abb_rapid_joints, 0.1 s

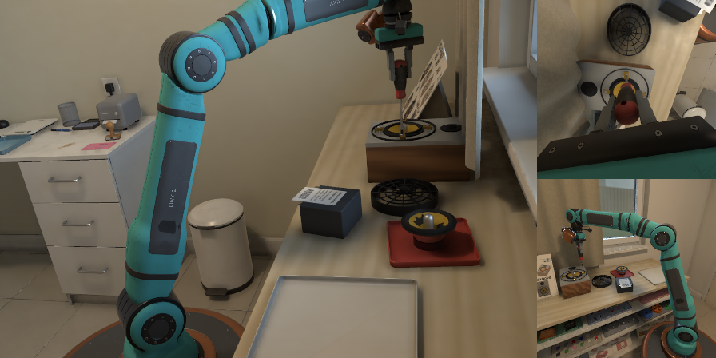R joints -44 17 70 0 93 -68, 606 531 299, 0 0 -100, -93 -38 0, 31. Camera 740 -870 641, -33 86 -39, 94 30 -13
MoveAbsJ [-44.3,16.6,69.8,-0.1,93.3,-67.8], vmax, fine, tool0;
g_MoveTo 31.4;

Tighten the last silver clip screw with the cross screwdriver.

MoveAbsJ [-44.3,16.5,70.3,-0.1,93.1,-31.7], vmax, fine, tool0;
g_MoveTo 21.6;
